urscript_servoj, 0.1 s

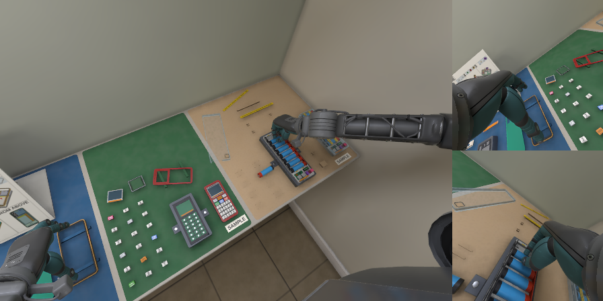R joints -2 75 -37 115 21 -39 61, 426 -372 858, 0 0 -100, 100 0 0, 0, tips 15 37 123, 16 56 125, 6 43 74, -10 40 66. L joints -31 46 9 142 26 -71 32, 368 311 979, 0 1 -100, -100 0 0, 96, tips 15 12 123, 21 -106 124, 4 -106 125, -13 -107 122. Torso joints 452. Base. Camera 184 50 1499, 39 -30 -87, -51 -86 7
servoj([-0.0281, 1.3011, -0.6477, 2.0075, 0.3630, -0.6813, 1.0642]) # right
rq_move(255) # right
set_thumb([0.015, 0.037, 0.123]) # right
set_index([0.016, 0.056, 0.125]) # right
set_middle([0.006, 0.043, 0.074]) # right
set_ring([-0.010, 0.040, 0.066]) # right
servoj([-0.5368, 0.8049, 0.1560, 2.4744, 0.4488, -1.2321, 0.5559]) # left
rq_move(0) # left
set_thumb([0.015, 0.012, 0.123]) # left
set_index([0.021, -0.106, 0.124]) # left
set_middle([0.004, -0.106, 0.125]) # left
set_ring([-0.013, -0.107, 0.122]) # left
set_torso([0.452])
set_base([0.000, 0.000, 0.0000])

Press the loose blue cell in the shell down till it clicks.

servoj([-0.0349, 1.3092, -0.6468, 2.0131, 0.3610, -0.6855, 1.0722]) # right
set_thumb([0.015, 0.039, 0.124]) # right
set_index([0.017, 0.055, 0.125]) # right
servoj([-0.5388, 0.8064, 0.1620, 2.4784, 0.4532, -1.2357, 0.5555]) # left
set_torso([0.451])
set_base([0.000, 0.000, 0.0001])
